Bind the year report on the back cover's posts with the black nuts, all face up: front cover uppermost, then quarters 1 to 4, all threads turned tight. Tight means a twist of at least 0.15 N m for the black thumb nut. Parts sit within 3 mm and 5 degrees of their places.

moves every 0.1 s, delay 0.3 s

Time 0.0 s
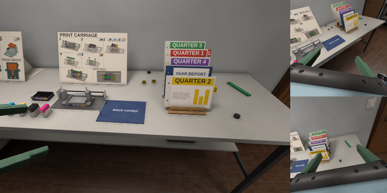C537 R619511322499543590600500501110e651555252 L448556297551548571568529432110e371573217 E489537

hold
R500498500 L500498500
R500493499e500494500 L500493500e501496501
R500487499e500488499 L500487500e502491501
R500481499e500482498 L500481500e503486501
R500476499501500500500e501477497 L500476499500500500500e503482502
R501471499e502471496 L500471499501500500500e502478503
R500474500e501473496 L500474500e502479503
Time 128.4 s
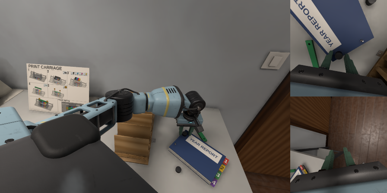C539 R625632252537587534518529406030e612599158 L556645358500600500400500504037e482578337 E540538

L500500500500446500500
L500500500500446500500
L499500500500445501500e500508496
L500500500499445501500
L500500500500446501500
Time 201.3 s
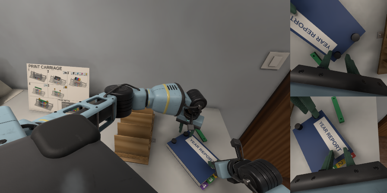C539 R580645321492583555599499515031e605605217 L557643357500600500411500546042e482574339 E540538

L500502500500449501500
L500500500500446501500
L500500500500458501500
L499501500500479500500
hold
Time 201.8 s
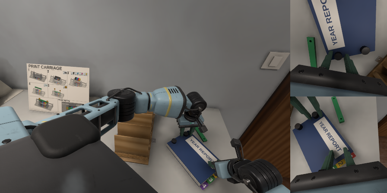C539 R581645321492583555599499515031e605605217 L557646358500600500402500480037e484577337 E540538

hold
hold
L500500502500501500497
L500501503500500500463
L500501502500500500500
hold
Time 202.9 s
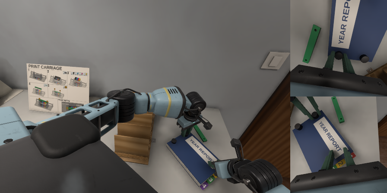C539 R580645321492583555599499515031e605605217 L557647358501600500411501453024e484578337 E540538

L500500500500542500500
L500500500500552499500
L500500500500555499500
L500500500500554499500
L500500500501551500500
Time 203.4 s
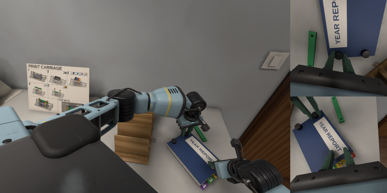C539 R580645321492583555599499515030e605605217 L557647358500600500401500483024e484577337 E540538

L500500500501532500500
L500500500500512500500
hold
hold
L500500500500517500500
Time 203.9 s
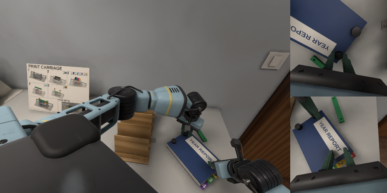C539 R580645321492583555599499515030e605605217 L557647358500600501423500564025e485575338 E540538

L500500500500531499500
L500500500500523499500
hold
hold
hold
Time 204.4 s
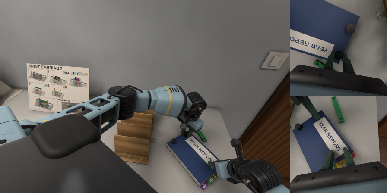C539 R580645321492583555599500515030e605605217 L557647358500600500441500581025e485575338 E540538

R499494500 L500500500500501501518
R500484498499500500510 L500498500
R506476488499501498500 L500488500500500500500
R512475476498502496512 L499475500500499499507
R516475469497503495500 L495466495502496496500e478490511
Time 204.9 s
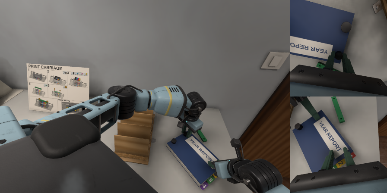C539 R580644321492584554599500515030e605605217 L557647358500600500447500585029e485574338 E540538

R517473466497504494509 L491462489505493492507
R517472464497504493500 L487458486506491489500
R517472464497504493510 L486455485506490488507
R517472464497504494500 L486454485507490488500
R516473465497504494500 L486454485507490489507
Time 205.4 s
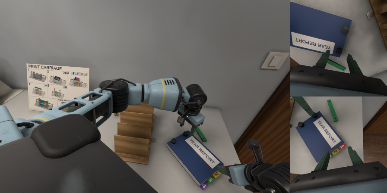C539 R585632310499585552599494511057e613600210 L556635356504600503444500583055e476570342 E540538

R514476468498504494500 L485454484506490489500
R512478472498504494500 L485454484506490488500
R508483479498503495500 L486458485506491489500
R505488486498502497500 L488463488505492490500
R503494493 L491472491503494493500
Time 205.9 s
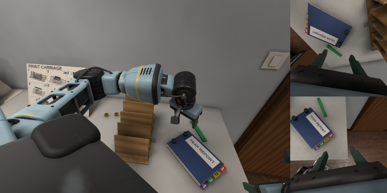C539 R595615289515586548598481504070e621593199 L548608347526594520429505571070e457562347 E540538

R501498497499501499500 L494480494502496495500
L497490496501498498500
R500500500500500500500
L500501500500500500500
hold
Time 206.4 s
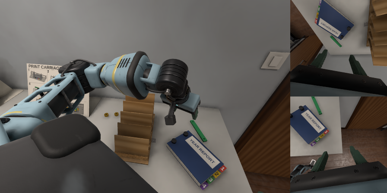C539 R598610283521587545597476501070e624590196 L542591341537587531422511562070e450556348 E540538

hold
L500500500
hold
hold
hold
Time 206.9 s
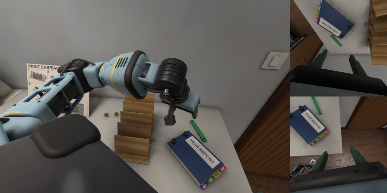C539 R598610282521587545597476501070e623590196 L542590340538587532422512561070e449556348 E540538

hold
hold
hold
hold
hold
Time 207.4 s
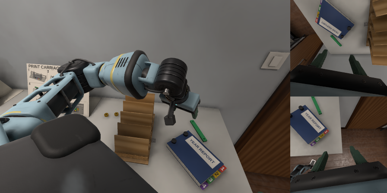C539 R598610282521587545597476501070e623590196 L542590340538587532422512561070e449556348 E540538

done
